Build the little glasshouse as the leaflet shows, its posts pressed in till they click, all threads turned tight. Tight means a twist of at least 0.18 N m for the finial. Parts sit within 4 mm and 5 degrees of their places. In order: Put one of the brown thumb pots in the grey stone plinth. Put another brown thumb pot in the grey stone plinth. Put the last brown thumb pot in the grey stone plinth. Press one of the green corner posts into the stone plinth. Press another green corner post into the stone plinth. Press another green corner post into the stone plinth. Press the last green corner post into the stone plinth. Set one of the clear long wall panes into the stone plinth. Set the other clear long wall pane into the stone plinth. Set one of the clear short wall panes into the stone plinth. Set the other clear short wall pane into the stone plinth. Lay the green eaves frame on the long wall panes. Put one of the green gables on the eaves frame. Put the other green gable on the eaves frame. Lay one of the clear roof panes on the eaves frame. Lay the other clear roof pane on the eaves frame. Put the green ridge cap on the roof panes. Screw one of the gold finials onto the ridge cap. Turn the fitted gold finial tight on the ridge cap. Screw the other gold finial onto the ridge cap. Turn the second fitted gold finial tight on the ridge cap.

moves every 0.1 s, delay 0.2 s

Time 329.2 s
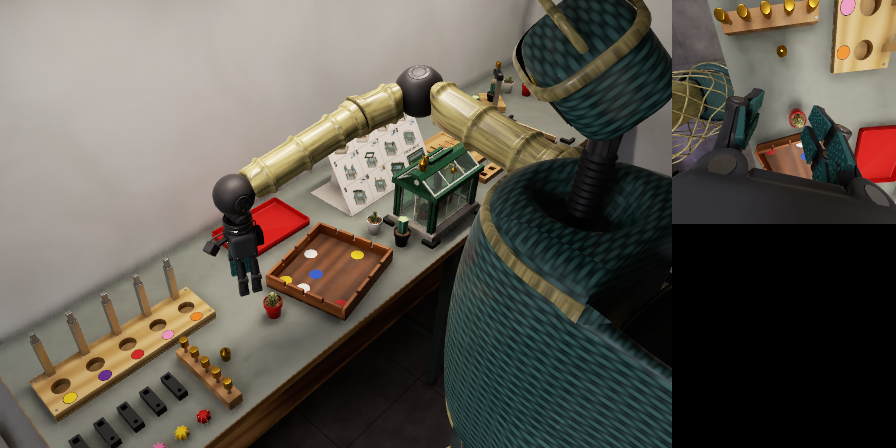C538 R445730489501600500457501590060e546644553

R477537476500482501500e475526478
R480542480501483501500e477528479
R486543487501489501500
R493538493500495501500e490523489
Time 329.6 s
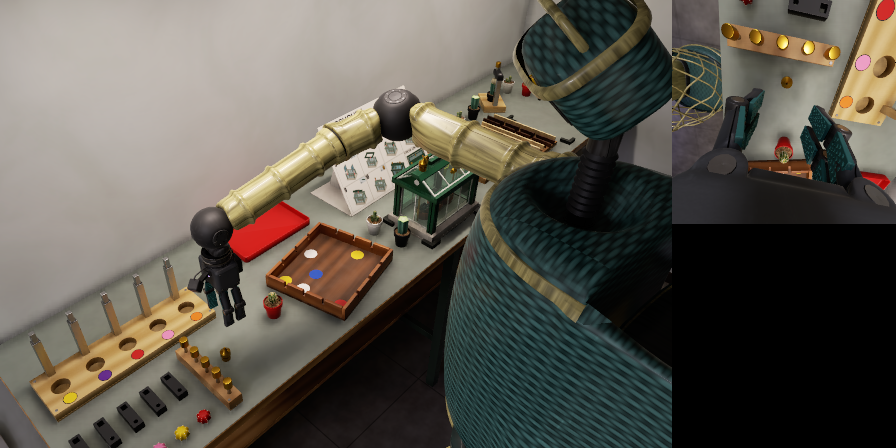C538 R434744478501600500434501575060e533653543

R498529498e496519495
R500522499e498514497
R500511500
R500503500
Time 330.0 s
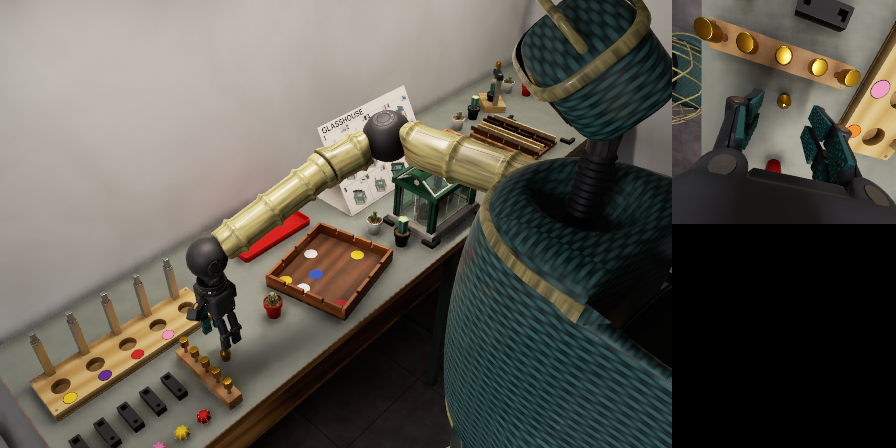C538 R431761475500600500428500570060e528665536

hold
hold
hold
hold
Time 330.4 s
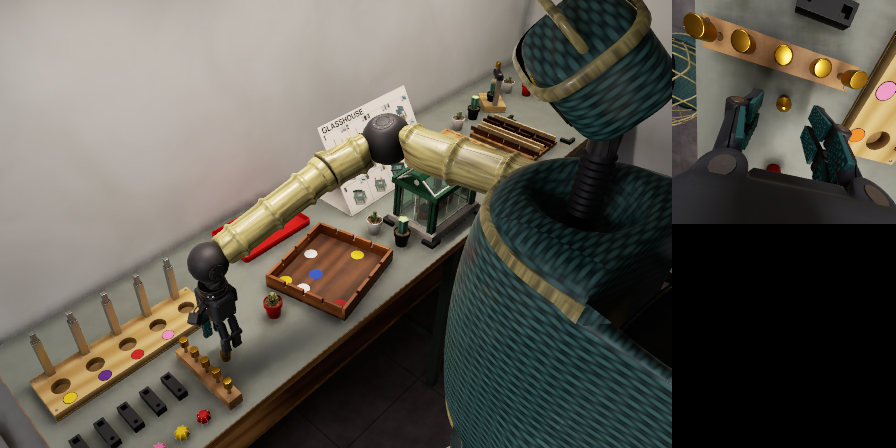C538 R431761475500600500428500570060e528665536

hold
hold
R501500501
hold
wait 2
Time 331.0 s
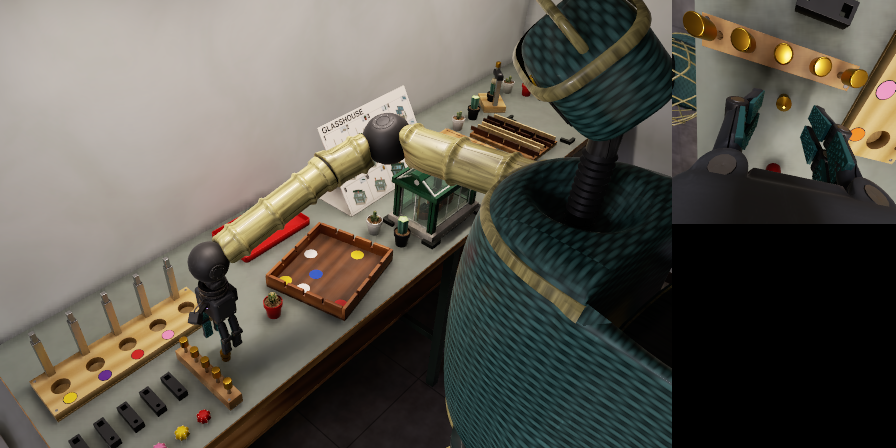C538 R432762476500600500428500570060e528665537

R499507499500500500484
R499514499
R500520499e499514497
R500522499e498516496
